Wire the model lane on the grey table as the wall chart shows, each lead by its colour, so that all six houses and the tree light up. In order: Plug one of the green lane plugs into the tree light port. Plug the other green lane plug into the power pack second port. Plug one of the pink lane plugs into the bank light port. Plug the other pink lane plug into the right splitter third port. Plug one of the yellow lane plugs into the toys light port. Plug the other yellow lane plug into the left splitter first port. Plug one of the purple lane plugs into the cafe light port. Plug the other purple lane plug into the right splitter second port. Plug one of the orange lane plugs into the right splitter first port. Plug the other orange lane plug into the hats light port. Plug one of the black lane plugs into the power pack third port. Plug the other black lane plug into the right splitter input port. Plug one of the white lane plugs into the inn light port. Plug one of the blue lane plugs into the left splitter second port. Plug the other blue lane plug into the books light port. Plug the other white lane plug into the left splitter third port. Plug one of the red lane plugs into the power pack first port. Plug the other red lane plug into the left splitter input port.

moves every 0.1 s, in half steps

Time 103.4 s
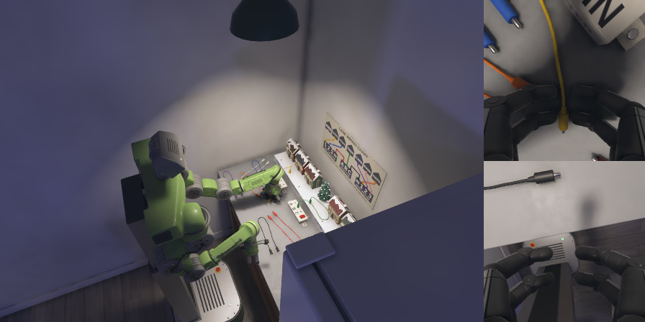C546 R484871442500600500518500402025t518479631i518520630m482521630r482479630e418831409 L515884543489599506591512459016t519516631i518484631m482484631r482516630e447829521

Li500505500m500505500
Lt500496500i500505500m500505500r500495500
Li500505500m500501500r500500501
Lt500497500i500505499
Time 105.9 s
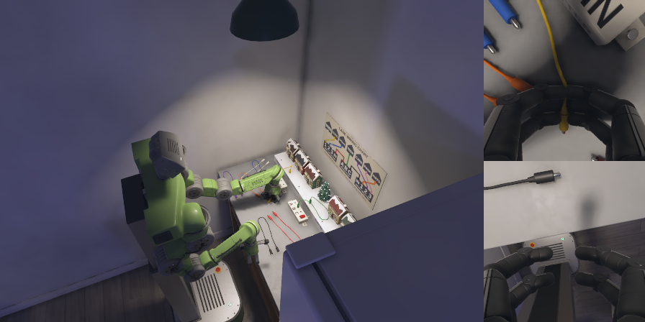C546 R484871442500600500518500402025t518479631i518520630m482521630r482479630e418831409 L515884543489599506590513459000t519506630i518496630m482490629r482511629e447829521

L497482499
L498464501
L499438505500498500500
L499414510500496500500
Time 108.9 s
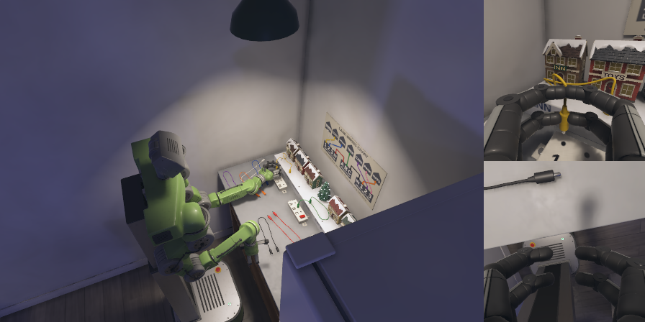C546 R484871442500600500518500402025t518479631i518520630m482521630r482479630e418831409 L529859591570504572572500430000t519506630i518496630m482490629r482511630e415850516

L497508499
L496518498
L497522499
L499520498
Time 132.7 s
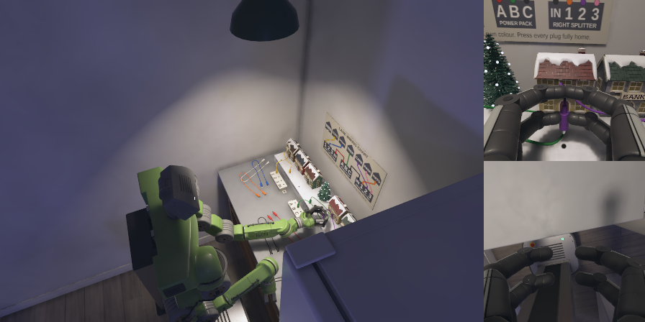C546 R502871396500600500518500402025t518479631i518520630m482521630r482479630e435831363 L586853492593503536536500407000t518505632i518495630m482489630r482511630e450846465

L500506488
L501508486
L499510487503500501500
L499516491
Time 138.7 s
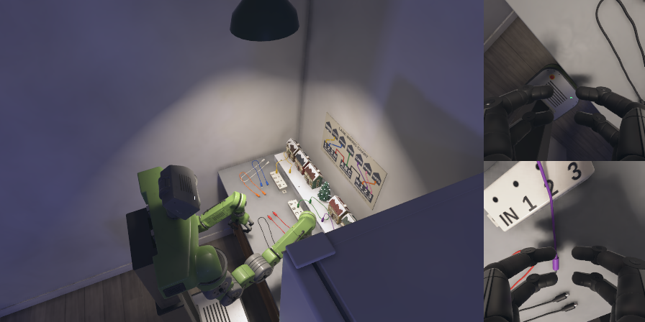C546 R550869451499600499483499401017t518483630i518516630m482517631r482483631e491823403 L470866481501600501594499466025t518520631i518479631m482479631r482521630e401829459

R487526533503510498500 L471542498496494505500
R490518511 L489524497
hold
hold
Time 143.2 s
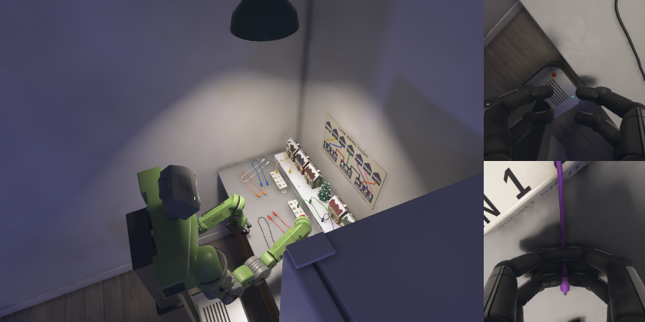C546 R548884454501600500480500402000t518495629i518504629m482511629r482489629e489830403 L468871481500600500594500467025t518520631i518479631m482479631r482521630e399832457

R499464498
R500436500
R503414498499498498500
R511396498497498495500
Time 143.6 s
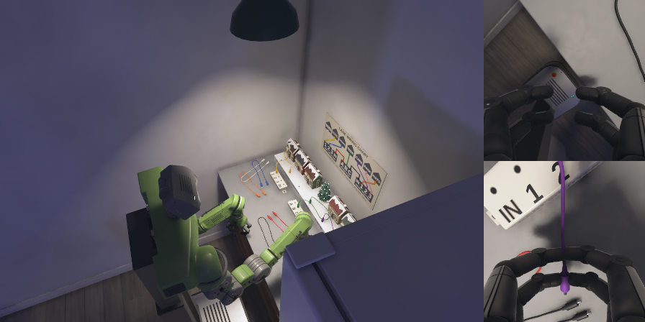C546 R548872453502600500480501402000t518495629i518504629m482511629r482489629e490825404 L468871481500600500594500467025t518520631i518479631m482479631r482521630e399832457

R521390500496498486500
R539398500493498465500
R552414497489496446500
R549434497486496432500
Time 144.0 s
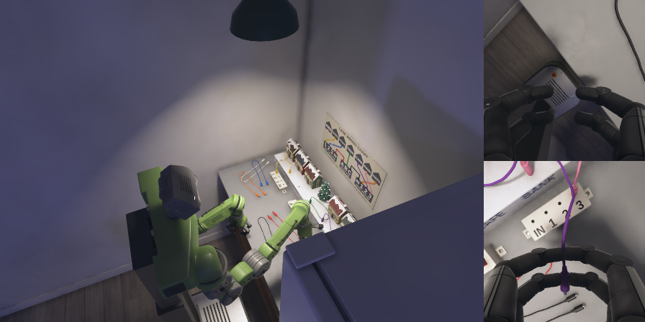C546 R555853453520598497482501402000t518495629i518504629m482511629r482489629e488819406 L468871481500600500594500467025t518520631i518479631m482479631r482521630e399832457

R543454498484498426500
R536472498485500423500
R533484497486500420500
R537498497486500420500
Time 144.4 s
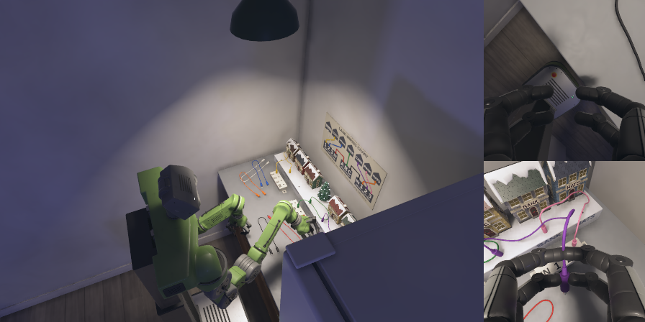C546 R567843453572569487483499401000t518495629i518504629m482511629r482489629e477830405 L468871481500600500594500467025t518520631i518479631m482479631r482521630e399832457

R542512496488498424500
R545530494488498428500
R549546492489498434500
R545558494492496447500
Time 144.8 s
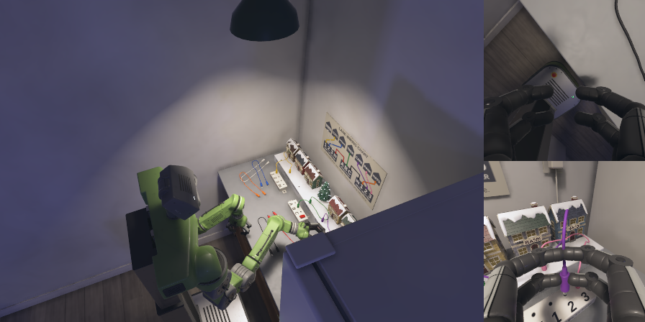C546 R577847451596523483482499402000t518495629i518504629m482511629r482489629e472840400 L468871481500600500594500467025t518520631i518479631m482479631r482521630e399832458

R536566495495496459500
R519558496498496476500
R505542497
R501520497
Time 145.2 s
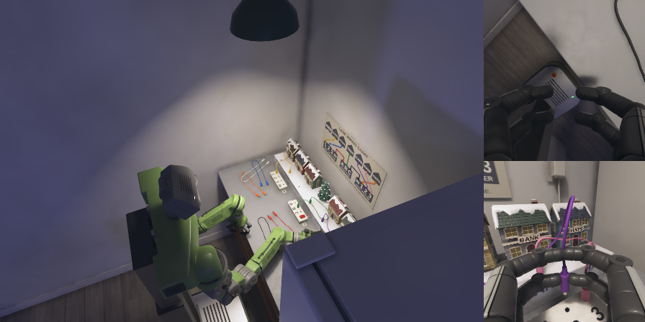C546 R583858451599504484484500401000t518495629i518504629m482511629r482489629e474843401 L468871481500600500594500467025t518520631i518479631m482479631r482521630e399832457

R498506497499500498500
hold
hold
hold
hold
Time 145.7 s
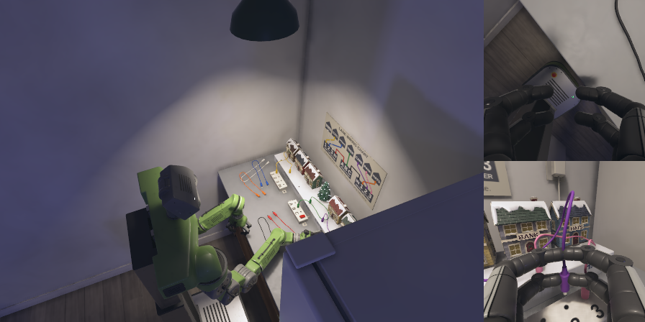C546 R583859451599503484484500401000t518495629i518504629m482511629r482489629e474843401 L468871481500600500594500467025t518520631i518479631m482479631r482521630e399832458

R501500497
hold
hold
hold
R495510499
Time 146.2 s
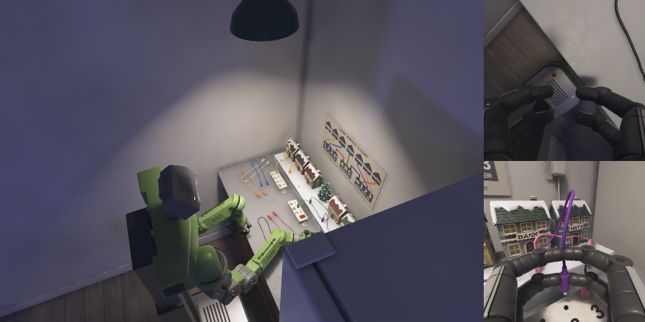C546 R583859451599503484484500401000t518495629i518504629m482511629r482489629e474843401 L468871481500600500594500467025t518520631i518479631m482479631r482521630e399832457

R489518497
R490522499
R495520499
R499518498
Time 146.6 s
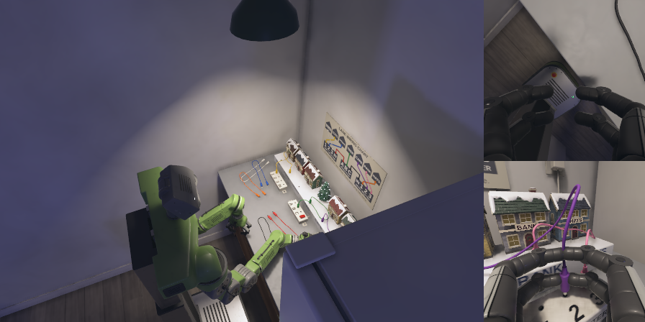C546 R582864451599503484484500401000t518495629i518504629m482511629r482489629e474843401 L468871481500600500594500467025t518520631i518479631m482479631r482521630e399832457

R499520498
R497522499502500503500
R495528499501500506500
R496536498500500507500
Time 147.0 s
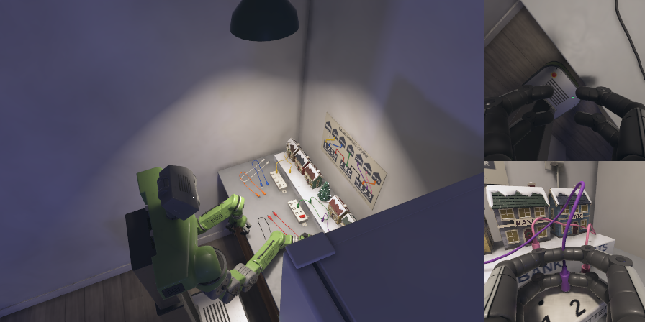C546 R582867451599505484484500401000t518495629i518504629m482511630r482490630e475843402 L468871481500600500594500467025t518520631i518479631m482479631r482521630e399832458

R496544498501500509500
R496538498502500511500m500472479
R498538497500500512500t501518486
hold
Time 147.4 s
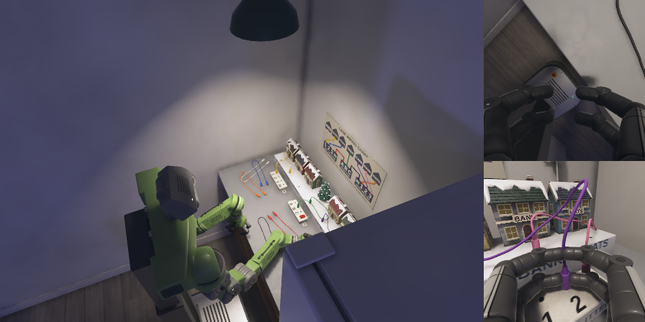C546 R582868451598509484484501401000t518495629i518504629m482512630r482490630e475842403 L467870480500600500594500467025t518520631i518479631m482479631r482521630e399832457

R497536495
R495522496
R495510496
R496508498m500472478r500527478
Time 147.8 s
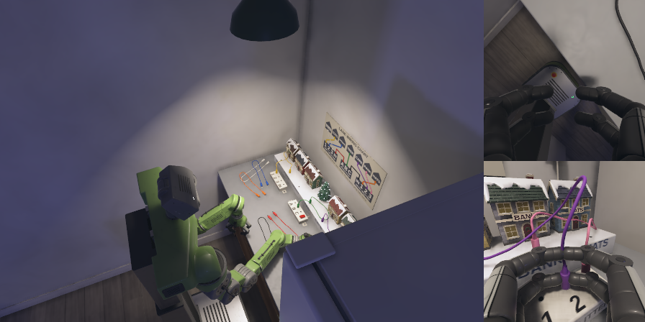C546 R582868451598510484484500401000t519495629i518504629m482512630r482490630e474843402 L468871481500600500594500467025t518520631i518479631m482479631r482521630e399832458

R496508498
hold
hold
R497504499500500500500t500515488i500476481m500474481r500524481
R497500499t500504495i500490492m500486491r500513491
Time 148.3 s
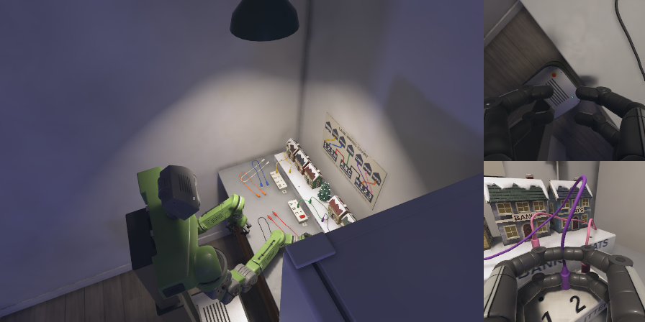C546 R582867451598510484484500401000t519495629i518504629m482512630r482490630e474843402 L468871481500600500594500467025t518520631i518479631m482479631r482521630e399832458

Rt500492500i500508500m500501499r500498499
R497500499t500488501i500515501m500507500r500492500
R488492500t500487502i500517502m500508500r500491500
R476480502i500512502m500507501r500492501
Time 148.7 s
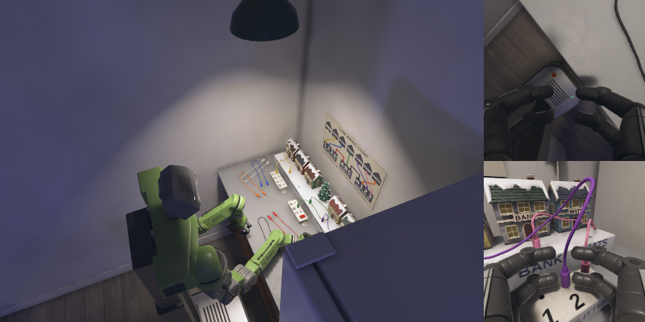C546 R581867451598511484484500401017t519483630i518516630m482517630r482484630e473843401 L468871481500600500594500467025t518520631i518479631m482479631r482521630e399832458

R464458505502502503500t500498501i500504501m500502501r500497501
R456436505501506506500t500501500i500499500
R456420505502512511500i500498500m500499500r500501500
R456416505504520514500
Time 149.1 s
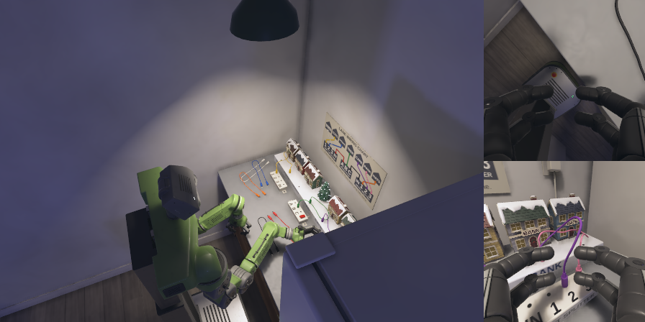C546 R571853452596517479479500402022t519481631i518519630m482519631r482481631e469843400 L468871481500600500594500467025t518520631i518479631m482479631r482521630e399832457

R456422505505526520500
R459432505507528524500
R467454503508524521500
R478472501506518515500
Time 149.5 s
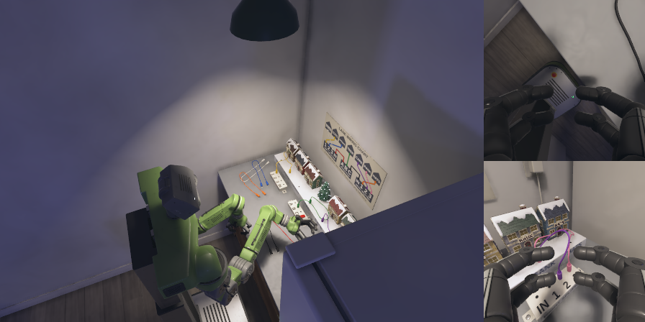C546 R563842453588532465462501407021t519481630i518519631m482519631r482481631e471836408 L468871481500600500594500467025t518520631i518479631m482479631r482521630e399832458

R489486497502510508500
R496494498
hold
hold
hold
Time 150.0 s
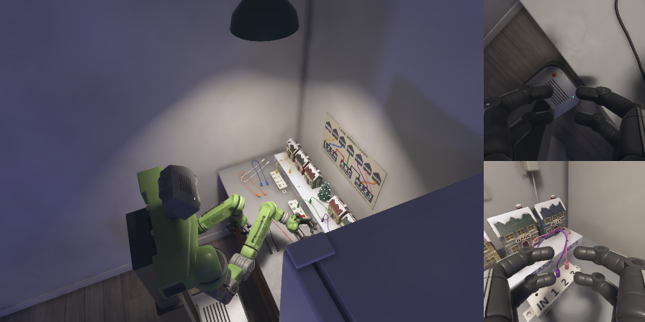C546 R563840453586534462460500408021t519481630i518519631m482519631r482481631e472834410 L468871481500600500594500467025t518520631i518479631m482479631r482521630e399832458

B500505500
B500513500
B500522500
R494498506500500500500 B500531500
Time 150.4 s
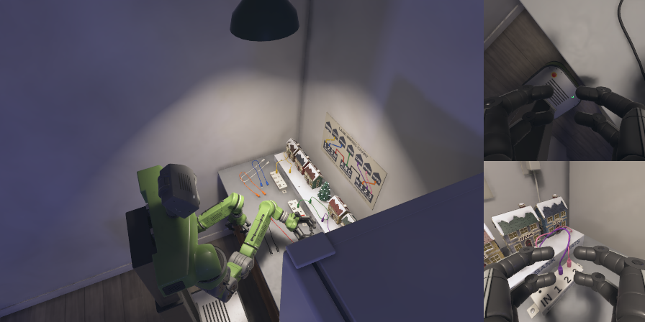C546 R561841456586534462460500408021t519481630i518519631m482519631r482481631e470834415 L467870484499600501594501467025t518520631i518479631m482479631r482521630e397832462

B500539500
B500546501
B500552501
B500557500
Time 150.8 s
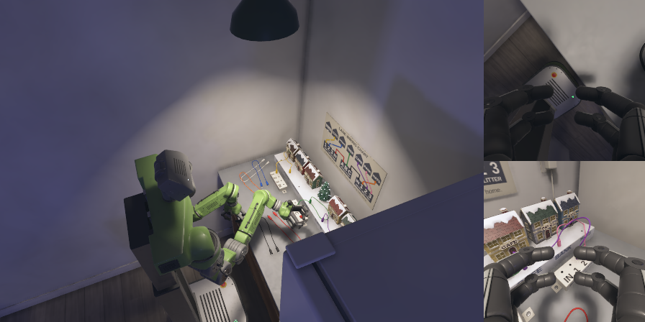C546 R554841475586535463460500408021t519481630i518519631m482519631r482481631e463834433 L460871503500600500595501467025t518520631i518479631m482479631r482521630e390832480

B500560500
B499561501
B499562501
R499498498 B500561500
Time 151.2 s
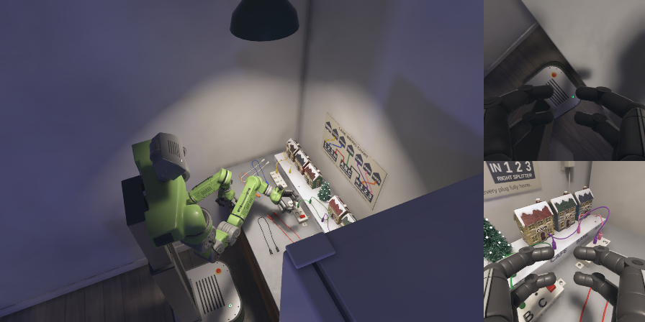C546 R544841500586534463460500408021t519481630i518519631m482519631r482481631e454834457 L450871528500600500595500467025t518520631i518479631m482479631r482521630e381832504

B500558500
B500555501
B500549501
B500542500
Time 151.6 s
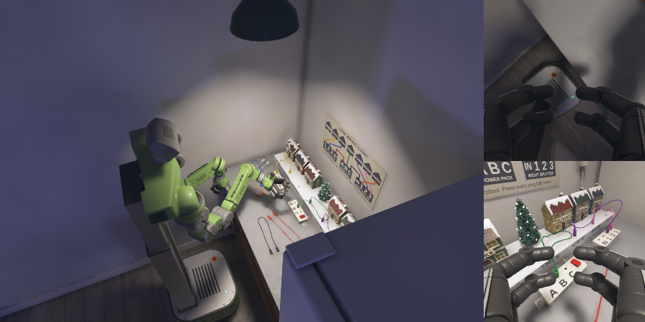C546 R536840523586534463460500408021t519481630i518519631m482519631r482481631e446834480 L441871551500600500595500468025t518520631i518479631m482479631r482521630e372832527

B500535500
B500527500
B500518500
B500509500
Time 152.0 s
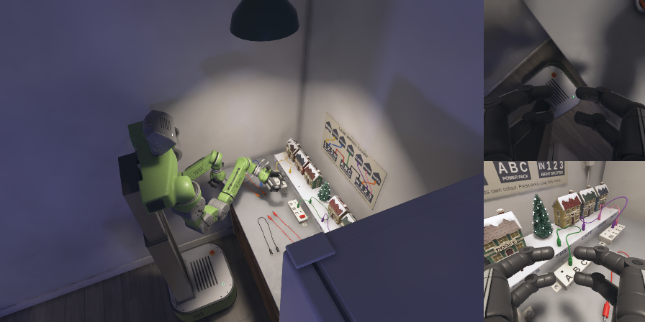C546 R531840534586534463460500408021t519481630i518519631m482519631r482481631e441834491 L437871562500600500595500468025t518520631i518479631m482479631r482521630e368832538

hold
hold
hold
hold
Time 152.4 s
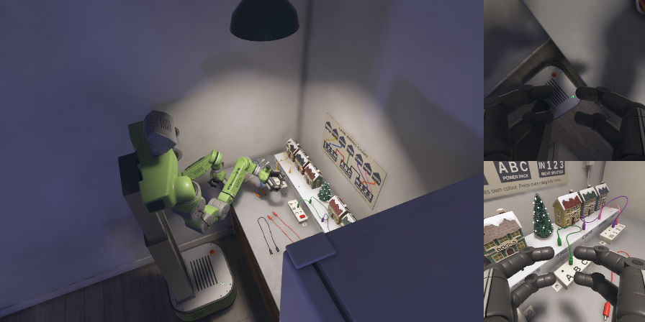C546 R532841534586535463460500408021t519481630i518519631m482519631r482481631e441834491 L437871562500600500595501468025t518520631i518479631m482479631r482521630e368832539

hold
R497496502502490508500t500499500
R493494504506478518500t500502499i500496498m500495498r500504498
R488494507510470533500t500502500i500498500m500498500r500502500
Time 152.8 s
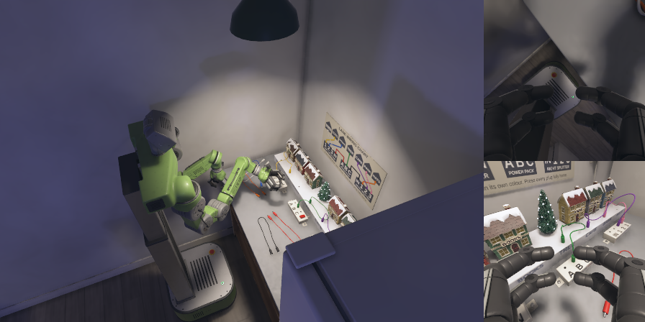C546 R531840536586540470467500405021t519481630i518518630m482518630r482482630e440835489 L437871562500600500595500468025t518520631i518479631m482479631r482521630e368832539

R483494515515470549500t500503499i500496498m500496498r500504498
R475504521518494559500t500506497i500491496m500492496r500509496
R472514523519526561500t500500501i500501501m500501501r500499501
R473520518521552552500
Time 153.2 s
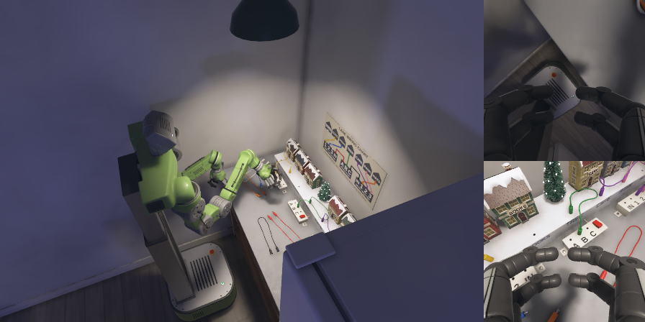C546 R526843540565574480471500404010t519486629i518512628m482512628r482488628e446826493 L437871562500600500595500468025t518520631i518479631m482479631r482521630e368832539

R475522512522568541500
R474522506523580531500
R473520502525584523500e541440527 Le500502500
R472518500524586514500
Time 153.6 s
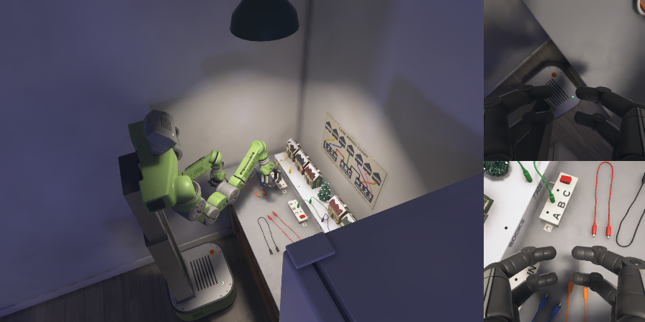C546 R519848542530590468424502435017t519483631i518517631m482517631r482483630e456813502 L437871562500600500595500468025t518520631i518479631m482479631r482521630e368833539

R472518500522586510500
R473518505522586506500
R474516506521588500500
R472516507517588497500
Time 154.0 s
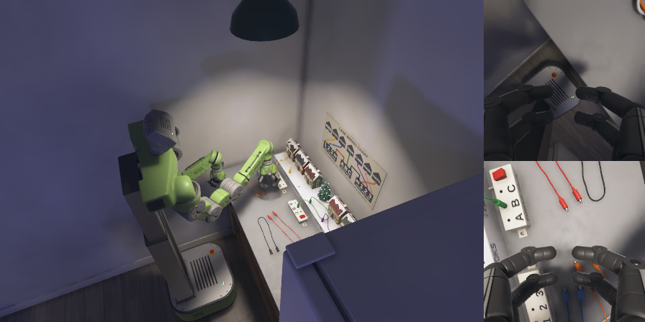C546 R513852543507596472400505495017t519483631i518517631m482517631r482483630e461808502 L437871562500600500595500468025t518520631i518479631m482479631r482521630e368833539

R473514509516588495500
R474512511515588494500
R477514511511590491500
R478514513508590490500
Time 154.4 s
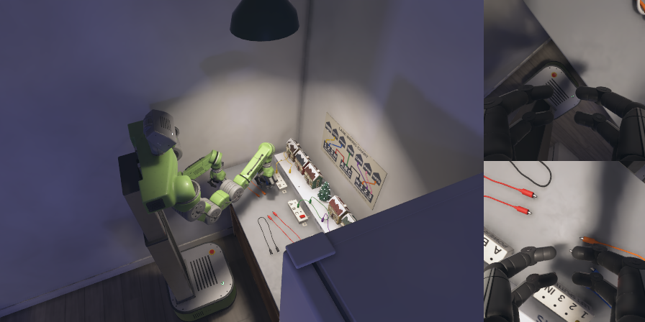C546 R507856546496598481419507558017t519483631i518517631m482517631r482483630e461810501 L437871562500600500595500468025t518520631i518479631m482479631r482521630e368833539

R478514518507590489500
R481514518505590488500
R483514519503590489500
R485514518500590488500
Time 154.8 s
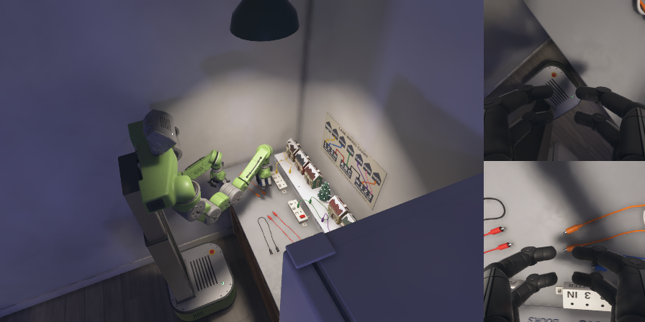C546 R503859551494599488473510596017t519483631i518517631m482517631r482483630e459816500 L437871562500600500595500468025t518520631i518479631m482479631r482521630e368833539

R488516519498588489500
R492518518498588492500
R494518517496588493500
R496522516496588493500
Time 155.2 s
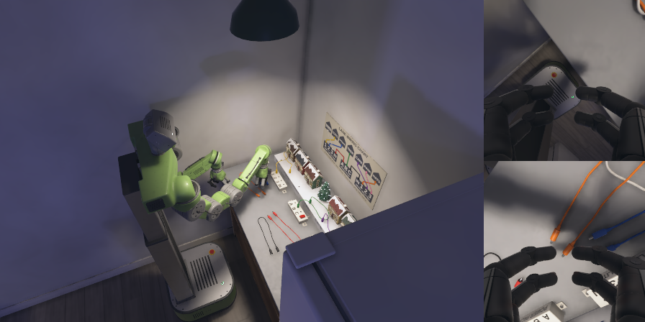C546 R502863555493599490538512592017t519483631i518517631m482517631r482483630e460820503 L437871562500600500595500468025t518520631i518479631m482479631r482521630e368833539

R499526514496588493500
R502528511497582495500
R502530508498574497500
R502528503499556498500
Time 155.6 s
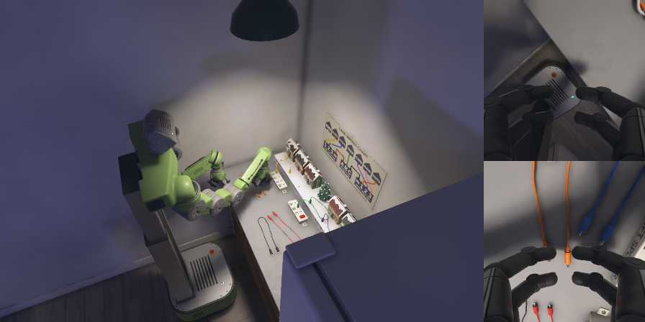C546 R502870559491599491584513553017t519483631i518517631m482517631r482483630e461822504 L437871562500600500595500468025t518520631i518479631m482479631r482521630e368833539

R503522501502536499500
R502512499502518499500
hold
R496498498
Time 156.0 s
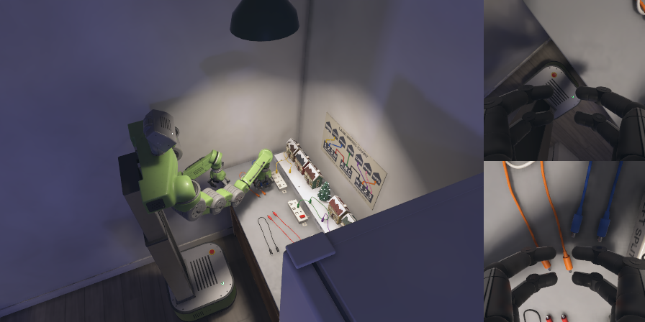C546 R502873559490599493592512538017t519483631i518517631m482517631r482483630e461822504 L437871562500600500595500468025t518520631i518479631m482479631r482521630e368833539

hold
hold
R495514496500498500500
R494528494502496499500
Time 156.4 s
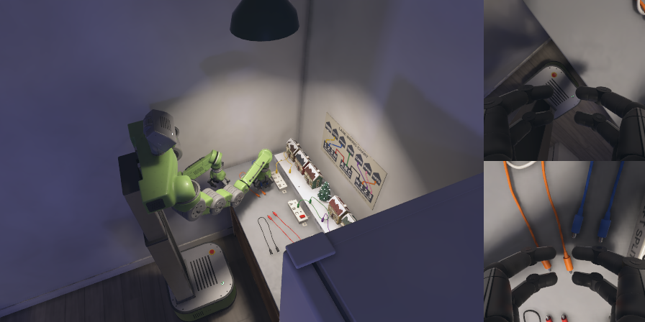C546 R502873559490599493591512539017t519483631i518517631m482517631r482483630e461823504 L437871562500600500595500468025t518520631i518479631m482479631r482521630e368833539

R495536496502496499500
R499536498
R499530498
R498522497
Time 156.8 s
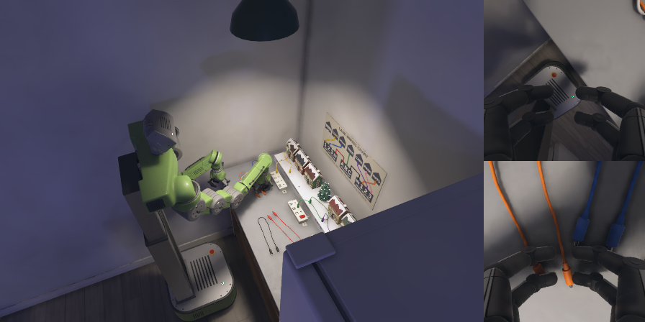C546 R501882559490599493591512541017t519483631i518517630m482517631r482483630e460825503 L437871562500600500595500468025t518520631i518479631m482479631r482521630e368833539

R499514498
R498510497
hold
hold
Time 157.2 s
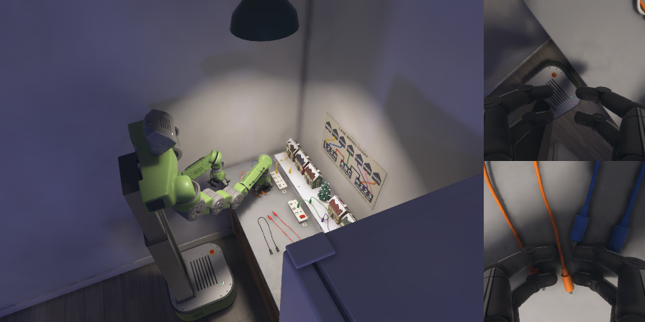C546 R501884559490599493591512541017t519483631i518517630m482517631r482483630e460825502 L437871562500600500595500468025t518520631i518479631m482479631r482521630e368833539

Rt500501500i500499500m500499500r500501500
Rt500505500i500495500m500495500r500505500
hold
Rt500504500i500495500m500495500r500505500
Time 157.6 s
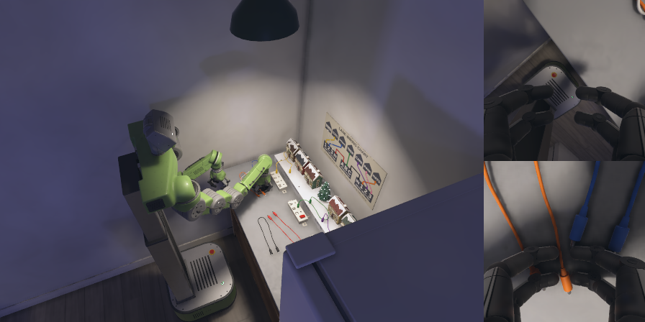C546 R501884559490599493591512540010t519487631i518513630m482514631r482486630e460825502 L437871562500600500595500468025t518520631i518479631m482479631r482521630e368833539

Rt500503500i500495500m500495500r500505500
Rt500503499i500495500m500500499r500499500
Rt500504500i500495500m500500499r500499500
Rt500504500i500495500
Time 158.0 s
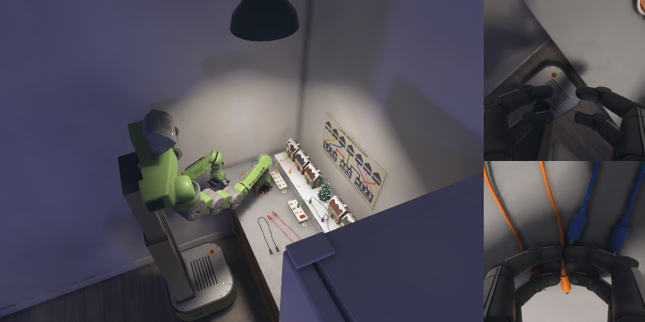C546 R501884559490599493591512541001t519491631i518508631m482513631r482487630e460825502 L437871562500600500595500468025t518520631i518479631m482479631r482521630e368833539

Rt500504500i500495500
Rt500504500i500495500
Rt499505499i500494499
Rt499506495i500491494m500492496r500508496
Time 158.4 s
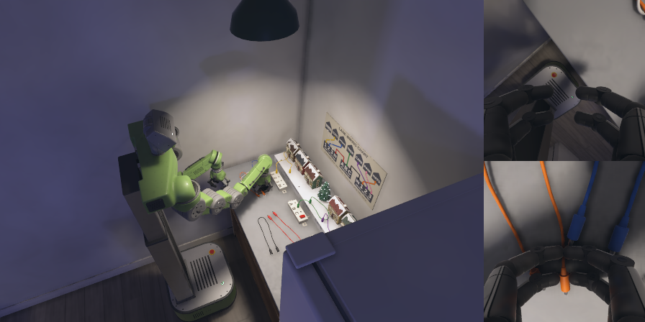C546 R501884559490599493591511541000t519493633i518506632m482513631r482486631e460825502 L437871562500600500595500468025t518520631i518479631m482479631r482521630e368833539

Rt500514489i500480484m500480488r500519488
Rt500520482i500471474m500473479r500527479
Rt500521482i500471473m500472478r500528478
Ri500471474r500528479
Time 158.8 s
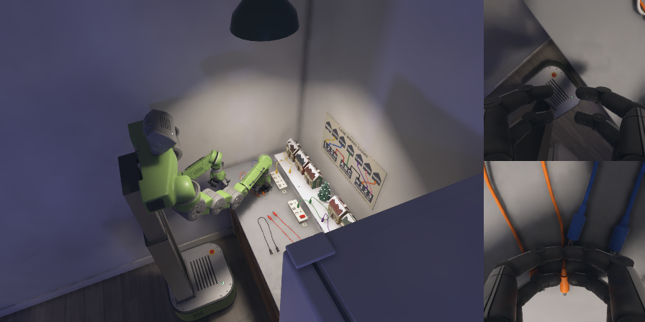C546 R501884559490599493591512541000t519493632i518505631m482511630r482488630e460825502 L437871562500600500595500468025t518520631i518479631m482479631r482521630e368833539

hold
hold
hold
R496484498500494500500
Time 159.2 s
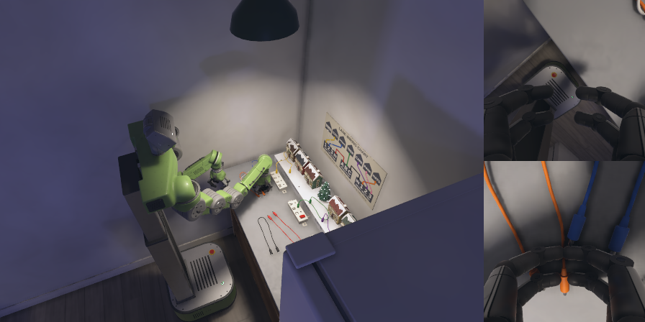C546 R501884559490599493591512541000t519493632i518505631m482511630r482488630e460825502 L437871562500600500595500468025t518520631i518479631m482479631r482521630e368833539

R495464499500484500500
R491450501500466500500
R486446499500446500500
R481448499500432500500
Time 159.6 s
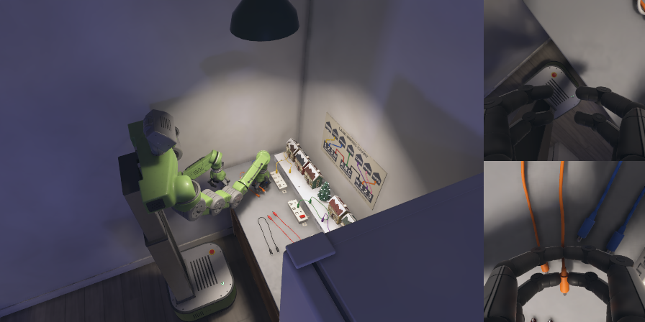C546 R500875559492599491578511561000t519493632i518505631m482511630r482488630e458825503 L437871562500600500595500468025t518520631i518479631m482479631r482521630e368833539

R478454499501424502500
R480460498500418504500i500470474
R483464498500416504500
R483466498500414504500
